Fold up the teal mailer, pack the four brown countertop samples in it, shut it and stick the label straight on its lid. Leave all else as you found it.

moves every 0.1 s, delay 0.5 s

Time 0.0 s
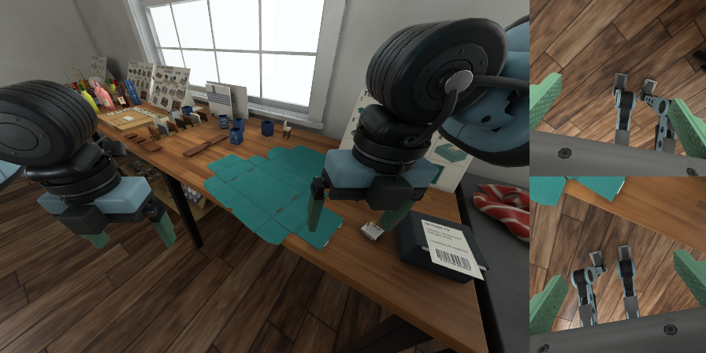C538 R533560295500600501600500502110e608520279 L443571294500600501600500501110e373528262 E499538

hold
R500498500e499503502 L500498500
R500493500e498507505 L500493500e501504503
R500486500e497506506 L500486500e502505505
R500480500e495502506 L500481500e502499504
R500476499501500500500e494497505 L500476500501500500500e503493503
R500475500e495492503 L500474500e503489502
R500476500e495489502 L500475500e503487502
R500478500e495488501 L500478500e503486500
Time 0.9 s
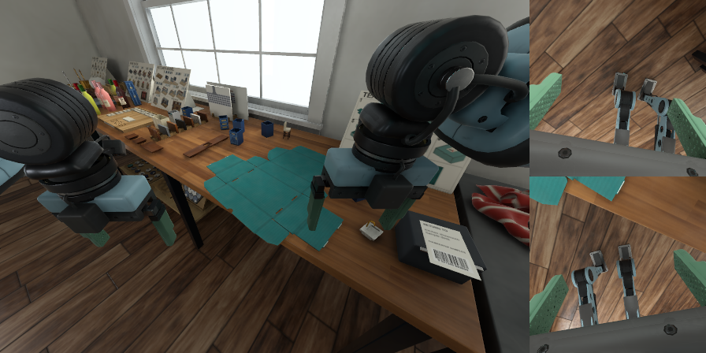C538 R534559296500600501600500502110e607525282 L443570295500600501600500501110e373533264 E499538

R500477500e496487500 L500478500e503485500
R500478500e496485500 L500478500e503484500
R500481500e497487499 L500481500e503486500
R500482500e497487499 L499482500e503486499
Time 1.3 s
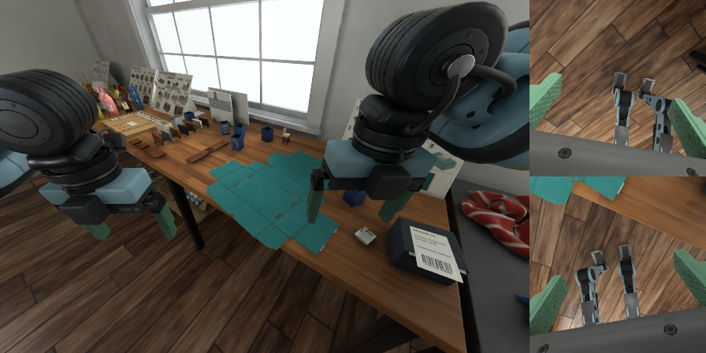C538 R533558298500600502600500502110e605531286 L443569297501600502600499501110e375537267 E499538

R500480500e497485498 L500480500e502485498
R500479500e497484497 L500479500e503484498
R500478499e496484497 L500478499e504484498
R500481500e496486496 L500481500e504485497
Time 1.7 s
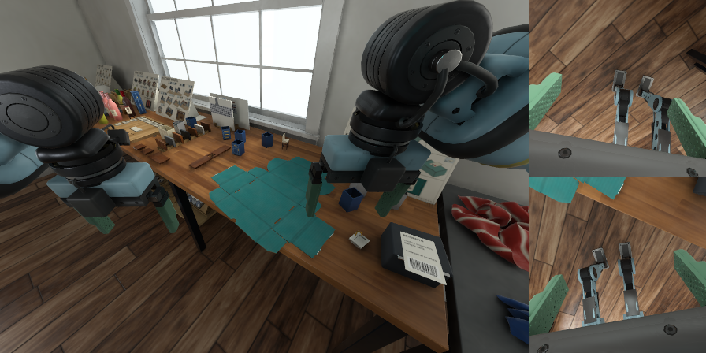C538 R533558301500600502600500502110e603534288 L443569300500600502600499501110e376540270 E499538

R500487501e498488495 L500487501e503487496
R500495501499500500500e499493496 L500495500499500500500e503495497
R500501500e499500499 L500501500e503504500
hold
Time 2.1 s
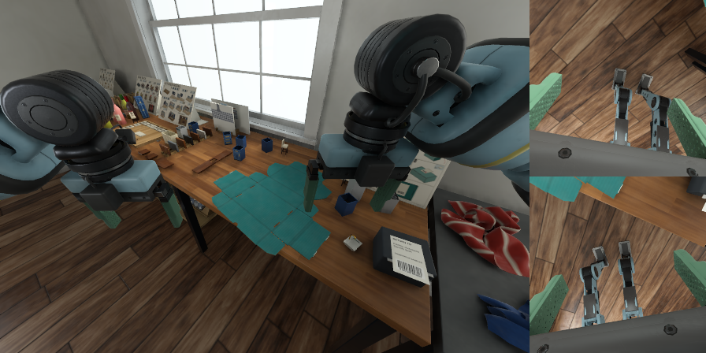C538 R533559305500600502600500502110e601539292 L443571304501600502600499501110e377544274 E499538

hold
R500497500
hold
E500505
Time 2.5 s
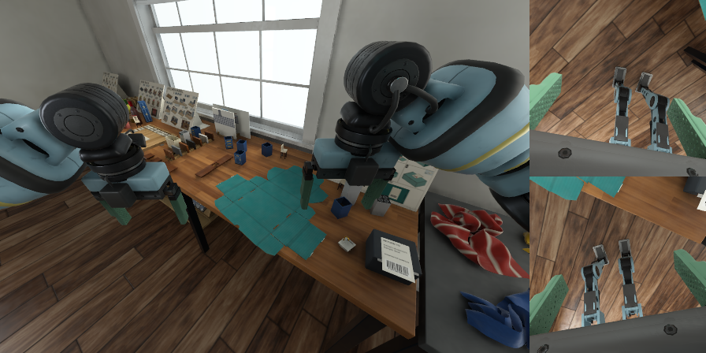C538 R533564310500600500600500502110e601543294 L443575308501600501600499501110e378550277 E499538

E501522
E502542
E503550
E502539
hold
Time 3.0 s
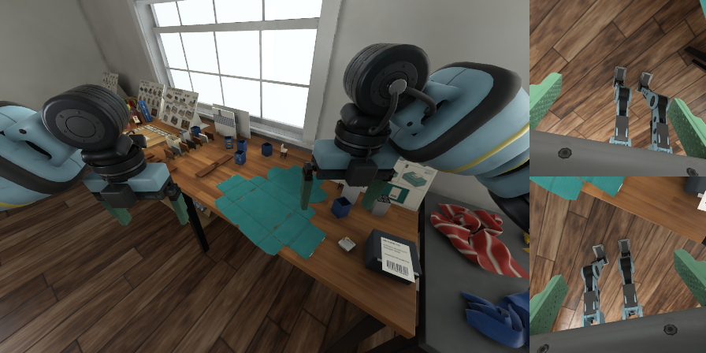C538 R533564309500600501600500502110e601543294 L443575308501600501600499501110e378550277 E499538

hold
hold
hold
hold
